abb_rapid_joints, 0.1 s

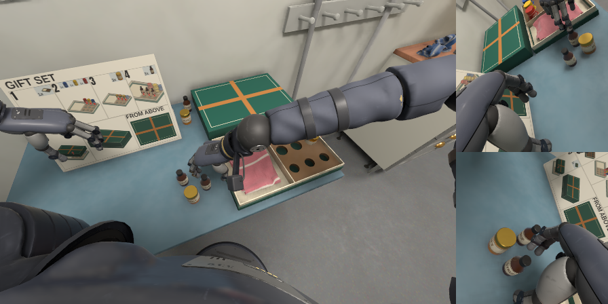R joints 106 9 -113 117 81 -29 22, 329 123 107, 0 0 -100, -2 100 0, 61, tips 15 8 124, 24 85 125, 7 85 126, -10 40 66, -21 39 59. L joints 93 124 -81 125 121 -74 -46, 268 439 204, 0 0 -100, -70 71 0, 65, tips 15 -7 125, 24 -87 126, 6 -87 125, -10 -40 66, -21 -39 59. Torso joints 729. Base. Head 14 55. Camera 120 18 550, 56 14 -82, 24 -97 0
T_ROB_R: MoveAbsJ [106.1,9.2,-113.4,116.6,81.0,-29.0,22.3], vmax, fine, tool0;
T_ROB_R: g_MoveTo 61.4;
T_ROB_R: Set_thumb [14.9,8.3,124.3];
T_ROB_R: Set_index [24.1,84.6,125.1];
T_ROB_R: Set_middle [6.7,84.7,125.8];
T_ROB_R: Set_ring [-9.8,39.9,66.2];
T_ROB_R: Set_little [-21.3,38.7,59.4];
T_ROB_L: MoveAbsJ [93.0,124.3,-81.3,125.0,121.0,-73.6,-45.8], vmax, fine, tool0;
T_ROB_L: g_MoveTo 65.4;
T_ROB_L: Set_thumb [14.9,-6.6,124.7];
T_ROB_L: Set_index [23.7,-87.1,125.7];
T_ROB_L: Set_middle [6.2,-86.8,125.5];
T_ROB_L: Set_ring [-9.8,-40.2,66.0];
T_ROB_L: Set_little [-21.0,-38.8,59.2];
Set_torso [729.1];
Set_base [0.0,0.0,0.0];
Set_head [14.1,55.0];

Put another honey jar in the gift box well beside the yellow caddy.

T_ROB_R: MoveAbsJ [105.3,2.1,-111.1,115.0,78.5,-30.4,27.0], vmax, fine, tool0;
T_ROB_R: g_MoveTo 61.2;
T_ROB_R: Set_thumb [15.0,8.4,124.3];
T_ROB_R: Set_index [24.0,84.4,125.6];
T_ROB_R: Set_middle [6.6,84.8,125.7];
T_ROB_R: Set_ring [-9.9,39.8,66.2];
T_ROB_R: Set_little [-21.1,38.7,59.4];
T_ROB_L: MoveAbsJ [93.0,124.3,-81.2,124.9,121.1,-73.7,-45.8], vmax, fine, tool0;
T_ROB_L: g_MoveTo 65.9;
T_ROB_L: Set_thumb [14.9,-6.9,124.7];
T_ROB_L: Set_index [23.7,-87.2,125.7];
T_ROB_L: Set_middle [6.2,-87.3,125.5];
T_ROB_L: Set_ring [-9.9,-40.6,65.8];
T_ROB_L: Set_little [-21.0,-38.9,59.1];
Set_base [-0.1,0.0,0.0];
